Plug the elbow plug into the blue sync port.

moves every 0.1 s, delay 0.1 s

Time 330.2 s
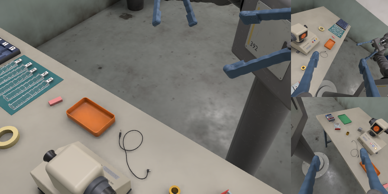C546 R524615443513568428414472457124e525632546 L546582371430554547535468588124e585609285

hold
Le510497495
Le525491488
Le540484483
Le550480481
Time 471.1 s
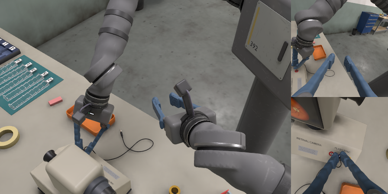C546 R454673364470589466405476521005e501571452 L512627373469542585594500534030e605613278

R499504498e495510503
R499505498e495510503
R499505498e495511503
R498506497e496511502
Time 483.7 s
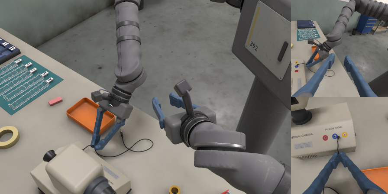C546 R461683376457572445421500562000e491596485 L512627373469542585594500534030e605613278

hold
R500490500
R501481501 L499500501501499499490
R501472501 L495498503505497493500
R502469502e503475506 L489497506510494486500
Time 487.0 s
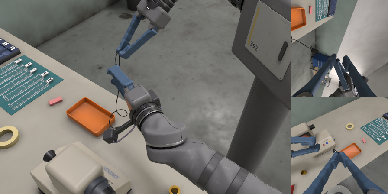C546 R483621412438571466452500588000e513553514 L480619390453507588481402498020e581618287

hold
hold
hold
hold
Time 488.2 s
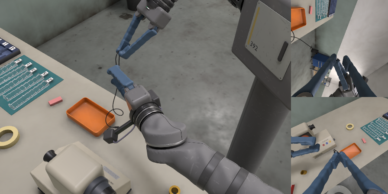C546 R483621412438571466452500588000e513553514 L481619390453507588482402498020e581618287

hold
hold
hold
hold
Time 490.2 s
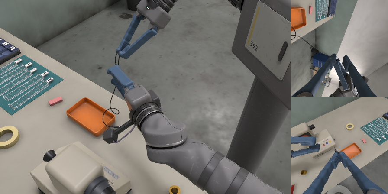C546 R483621412438571466452500588000e513553514 L481619390453507588482402498020e581618287

hold
hold
R500501500502500496500e502496497 L501503501505500492500
R500502500505500492500 L501507503509500483500
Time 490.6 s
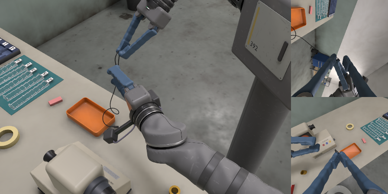C546 R483621412439571466452500588000e513553514 L481619390453507588480402497020e581618287

R500503500506500489500 L501510504513499476500
R500503500507500487500 L501511505514499473500
R501503500507500487500 L502511505515499472500
R501502500507500486500 L502511505515500472500
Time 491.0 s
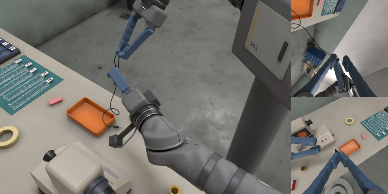C546 R483621412446579471452500588000e514551513 L481621392454507588459410486020e581617288

R501503500507500486500 L502511505515500472500
R500503500507500486500 L502511505514500473500
R500503500507500487500 L502511505514500472500
R501503500508500487500 L502511504514500472500
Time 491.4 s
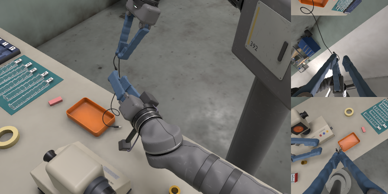C546 R483622412459588477452500588000e512551510 L482625393456507589434430473020e580617288

R501502500508500487500 L501511505515500472500
R501502500508500487500 L501511505515500472500
R500502500507500487500 L502511505515500473500
R500502500507500487500 L502511505514500473500
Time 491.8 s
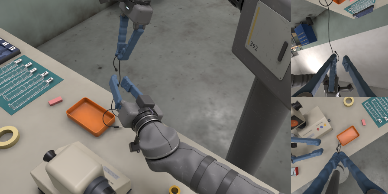C546 R483623412473595486452500588000e510551504 L482629395458505590416461463020e579617289

L502512505514499472500
R500501500503500494500 L501511505514499473500
L501508503510499480500
L501504502506500489500
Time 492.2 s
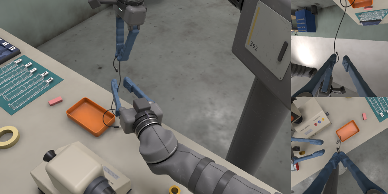C546 R483623412481598490452500588000e509551501 L483632396458504591409489459020e578617290

hold
hold
L500501500
hold
hold
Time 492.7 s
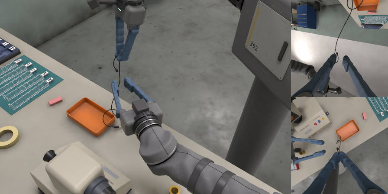C546 R483623412482598490452500588000e509551501 L483632396459504591409497459020e578618290

hold
R500500501500497500500 L500501504505501497494
R500500501500495500500 L499502507509502493500
R500500501500493500500 L499502511513503490500
R500500500500493500500 L499502512514504489500
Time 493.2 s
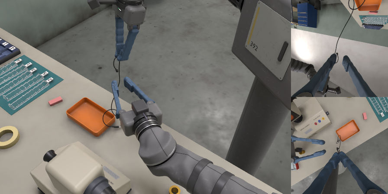C546 R483623413482598490450500587000e509551501 L483633398460500592408502460014e576621291

R500500500500493500500 L499503512515504488500
R500500500500492500500 L499503511515504488500
R499500501500492500500 L499503512516504488500
R499500501500492500500 L498503512516504489500
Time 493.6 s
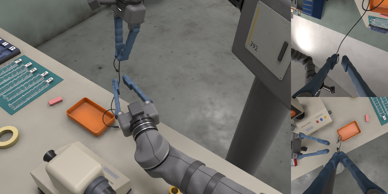C546 R483623413483598489444500583000e509552502 L482633401463492593408518465014e575625294

R499500501500492500500 L498503512516503489500
R500500500500493500500 L498502511515503489500
R500500500500495500500 L499502508
L500501505506501495500
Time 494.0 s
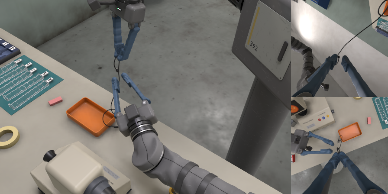C546 R483623413484598487437500578000e509553503 L482634405465481592410534473014e573633298

hold
hold
L500500500
hold
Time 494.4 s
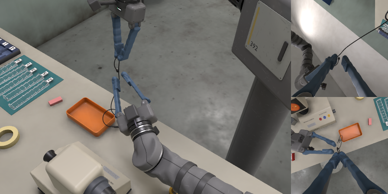C546 R483623413484598487435500576000e509553503 L482635406465478591411539475014e572635299

L500500500
L499499503500501500500
L498498506499502500500
L497498508
L497497509498502500500
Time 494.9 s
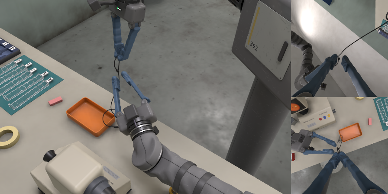C546 R483623413484598487435500576000e509553503 L482634406466478591411539476014e572635299

L497498509498502500500
L497498509498502500500
L498499507
L498499504499501500500
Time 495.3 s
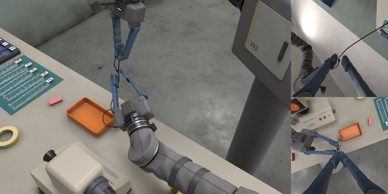C546 R483623413484598487435500576000e509553503 L481634409468480592411539477014e569633301

L499499502
hold
hold
hold
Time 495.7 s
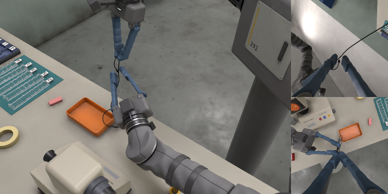C546 R483623413484598487435500576000e509553503 L480633410469481593411539478014e568632301

L500500500500500500493
hold
hold
hold
hold
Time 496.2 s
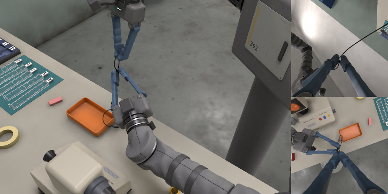C546 R483623413484598487435500576000e509553503 L480633410469481593411539478006e568632301

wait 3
R499501503
R498503506
R497504509
R497504510
R496504510
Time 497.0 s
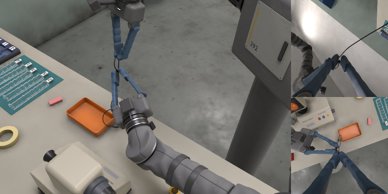C546 R482624415484598487435500576000e509553504 L480633410469481593411539478006e568632301

R496503510
R497502508
hold
hold
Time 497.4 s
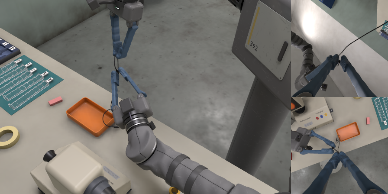C546 R481625417484598487435500576000e509554507 L480633410469481593411539478006e568632301

hold
hold
R500500500500500500512
hold
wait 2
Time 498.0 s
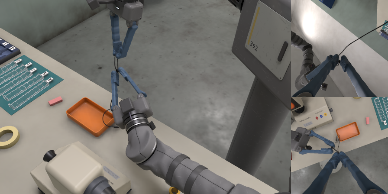C546 R481625418484598487435500576000e509554508 L480633410469481593411539478006e568632301

hold
hold
R500496504498498502508
R499488512494495506500e511500526
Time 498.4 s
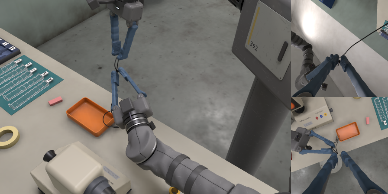C546 R481625418484598487435500576017e509554508 L480633410469481593411539478006e568632301

R497483519491492509520 L500501499496501504500
R495484523488490511500 L499501498489501511500
R494492523487489512500 L498502496482502517500
R492501521485489512500 L497503496478502521500
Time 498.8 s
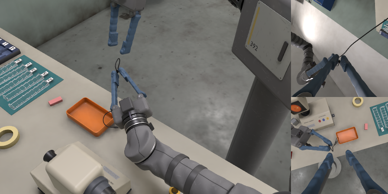C546 R480621423477594476429500571040e513556518 L480634410470484594408532476006e567631301

R491509520484488512500 L497503495476502523500
R490514519484488512500 L497503495475502524500
R490516519484488512500 L497503495475502524500
R490516519484488512500 L497503495475503524500
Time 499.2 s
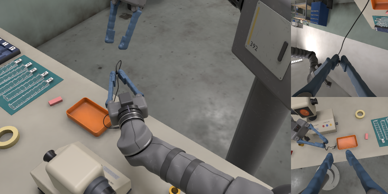C546 R477623429469585458421501561040e518568535 L479635409474501597404502474006e565621300

R490516519483488512500 L496503494475503523500e495458498
R490517519483488512500 L496503494475503523500
R492514516486490510500 L496502494475502523500
R495509511 L496503494475502524500
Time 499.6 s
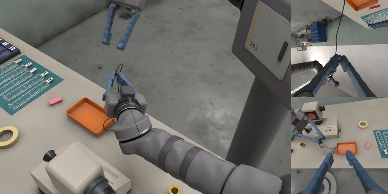C546 R474628435466572440413501550040e526584550 L478636407474520594406472480006e563609299

R498504506495497503500 L496502493475502524500
R499502502 L495503493474502524500
L495503492474503522500
L494506490473503519500
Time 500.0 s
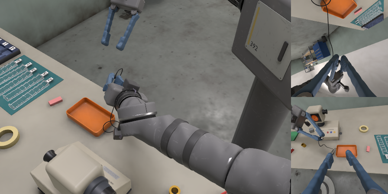C546 R473630437466567434411500546040e531591556 L477637405468537587417445493006e563597299

R500500500 L492509486472504515500
L489513482470504510500
L487517479468504506500
L485520475467503502500
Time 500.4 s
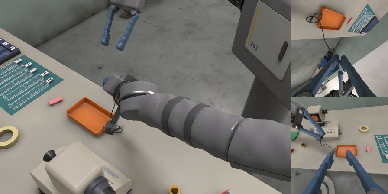C546 R473630437466567434411500546040e531591556 L474640400464559573428433518006e562578305

L485521472466503500500
L484522470465503499500
L484522470465503499500
L484522470464503499500
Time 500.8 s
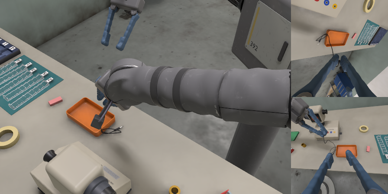C546 R473630437466567434411500546040e531591556 L470646393466578553429442540006e558566315

L484521470465503499500e482474559
L484521471465503498500e481486555
L484521471465503498500e479497550
L484522472465503499500e478505548
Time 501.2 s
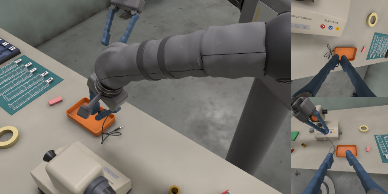C546 R473630437466567434411500546040e531591556 L465653383469592522430462561006e553557332

L484522472465503499500e478511547
L484522473465503499500e477517545
L484521474467503499500e478522542
L485521476470502499500e480526537
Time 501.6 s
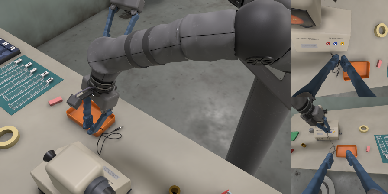C546 R473630437466567434411500546040e531591556 L459660373471594485433491573006e545561349

L487521479476502500500e482528528
L489522483482502500500e485528516
L491522486488501500500e488528505
L492523488e490529496
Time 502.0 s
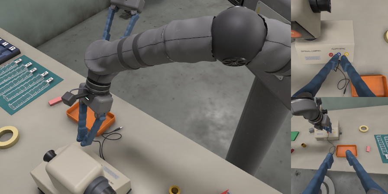C546 R473630437466567434411500546040e531591556 L456666368471589466434507575006e541567355

L493519491e493524492
hold
hold
L499502499
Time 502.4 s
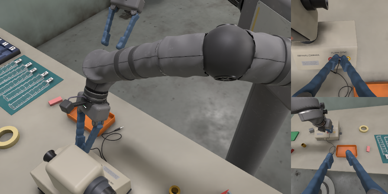C546 R473630437466567434411500546040e531591556 L454671365471588462434510575006e538575354

hold
hold
hold
hold
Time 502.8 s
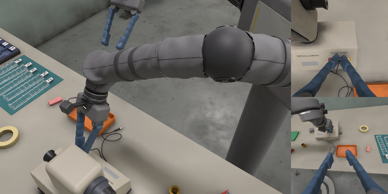C546 R473630437466567434411500546040e531591556 L454672365471588462434510575006e538576354

hold
hold
hold
hold
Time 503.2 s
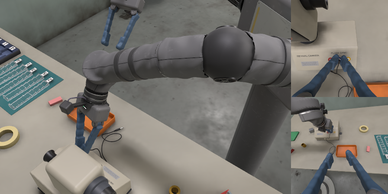C546 R473630437466567434411500546040e531591556 L454672365471588462434510575006e538576354

hold
hold
hold
hold
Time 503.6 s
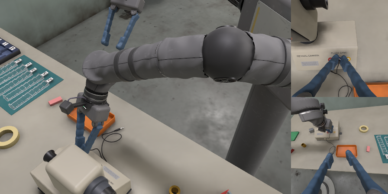C546 R473630437466567434411500546040e531591556 L454672365471588462434510575006e538576354

hold
hold
hold
hold
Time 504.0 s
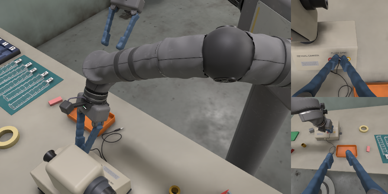C546 R473630437466567434411500546040e531591556 L454672365471588462434510575006e538576354

hold
hold
hold
hold
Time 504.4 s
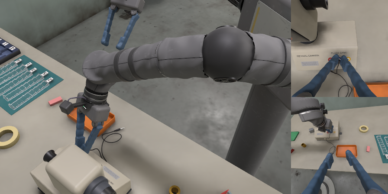C546 R473630437466567434411500546040e531591556 L454672365471588462434510575006e538576354

hold
hold
hold
hold
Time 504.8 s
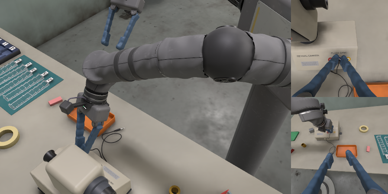C546 R473630437466567434411500546040e531591556 L454672365471588462434510575006e538576354

hold
hold
hold
hold
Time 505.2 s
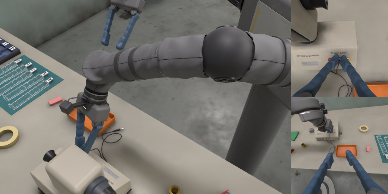C546 R473630437466567434411500546040e531591556 L454672365471588462434510575006e538576354

hold
hold
hold
hold
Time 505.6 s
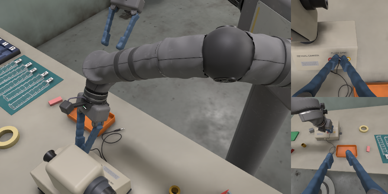C546 R473630437466567434411500546040e531591556 L454672365471588462434510575006e538576354

hold
hold
hold
hold
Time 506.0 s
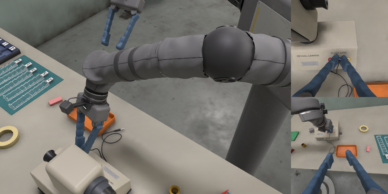C546 R473630437466567434411500546040e531591556 L454672365471588462434510575006e538576354

hold
hold
hold
hold
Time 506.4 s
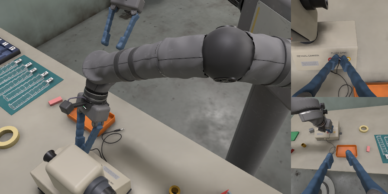C546 R473630437466567434411500546040e531591556 L454672365471588462434510575006e538576354

hold
hold
hold
hold
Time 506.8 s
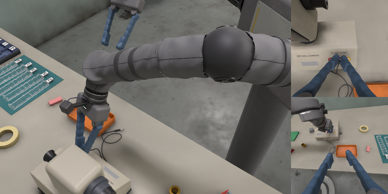C546 R473630437466567434411500546040e531591556 L454672365471588462434510575006e538576354

hold
hold
hold
hold
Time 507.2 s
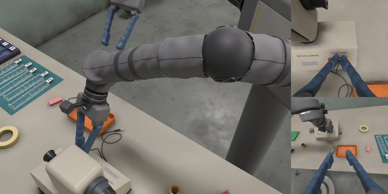C546 R473630437466567434411500546040e531591556 L454672365471588462434510575006e538576354

hold
hold
hold
hold
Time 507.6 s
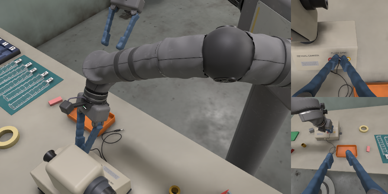C546 R473630437466567434411500546040e531591556 L454672365471588462434510575006e538576354

hold
L500502500
L500503500e499505496
L500504500e499507494
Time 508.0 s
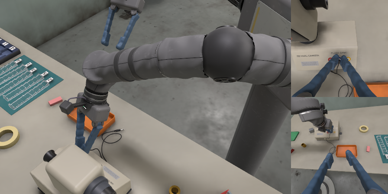C546 R473630437466567434411500546040e531591556 L454672365471588462434510575006e538576354

L500504499e499508492
hold
hold
hold
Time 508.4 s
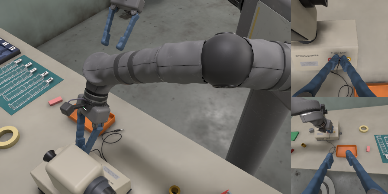C546 R473630437466567434411500546040e531591556 L454673365471588462434510575006e538578352

hold
L499501499499500501500
L499503499498501503500e500503498
L499504498e499505496
L498504498e499508494
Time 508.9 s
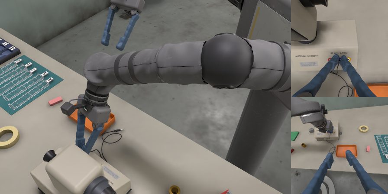C546 R473630437466567434411500546040e531591556 L453673365469587461434510575006e537578352

L498504498499500501500e499509494
L498505497e498511494
L498506497e498511494
L497507497e499511494
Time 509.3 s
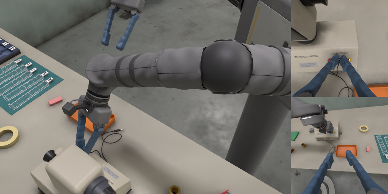C546 R474630437466567434411500546040e531591556 L453674364468586461434510575006e537581349

hold
L498505497
hold
hold
L499503498
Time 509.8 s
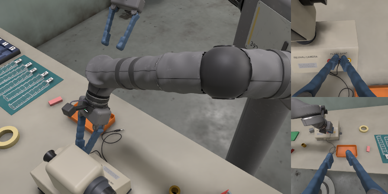C546 R474630437466567434411500546040e531591556 L453674364468586461434510575006e537582349

L499501499
L500500500
L500499500
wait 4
L500498500
hold
hold
hold
